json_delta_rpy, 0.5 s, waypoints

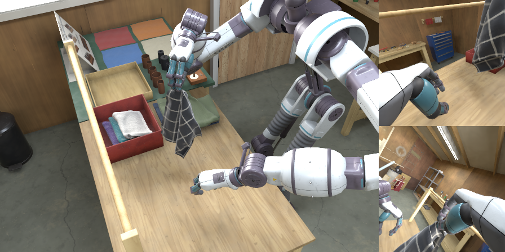R 608 99 488, 36 39 -85, 57 63 53, 0, tips 23 51 154, 31 69 155, 5 60 154. L 594 337 184, 2 -35 -94, -98 20 -9, 33, tips 21 -31 153, 30 -85 155, 6 -85 154. Base. Camera 868 1005 1221, -22 -67 -71, -94 35 -4

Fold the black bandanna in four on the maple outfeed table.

{"right": {"position": {"x": -0.4, "y": 0.4, "z": 0.2}, "thumb": {"thumb_x": 1.4, "thumb_y": 26.9, "thumb_z": -11.6}, "index": {"index_x": -1.6, "index_y": -18.1, "index_z": -7.9}, "middle": {"middle_x": 1.2, "middle_y": -8.3, "middle_z": -5.0}}, "left": {"position": {"x": 0.0, "y": 0.1, "z": 0.1}, "thumb": {"thumb_x": 0.4, "thumb_y": -0.1, "thumb_z": -0.1}, "index": {"index_x": 0.0, "index_y": -0.2, "index_z": 0.0}, "middle": {"middle_x": 0.0, "middle_y": 0.1, "middle_z": 0.0}}}
